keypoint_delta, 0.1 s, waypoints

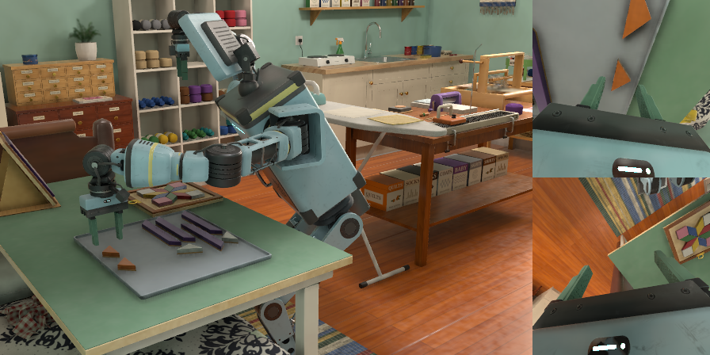R -328 259 2296, 0 100 0, 29 0 -96, 110. L -423 579 1431, 0 100 1, -80 1 -60, 55. Base. Camera 1455, 0 28 96, 100 1 0

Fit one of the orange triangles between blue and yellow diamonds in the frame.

R501500500 L499502498499499500500500499 B500500500
